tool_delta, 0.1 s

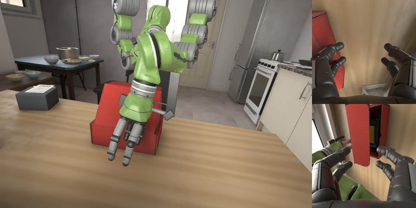R -26 124 592, -13 77 -62, 15 63 76, 55, tips 18 -36 147, 18 35 146, -18 36 147, -18 -36 146. L -54 278 339, -21 97 -14, -16 -18 -97, 85, tips 18 51 147, 18 -51 147, -18 -51 146, -18 50 147. Base. Camera 1103, 3 40 92, 100 -9 0

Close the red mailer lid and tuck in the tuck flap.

R499491493493499500501t500500500i500500500m500500500r500500500 L500500500500500500501i500500500m500500500r500500500
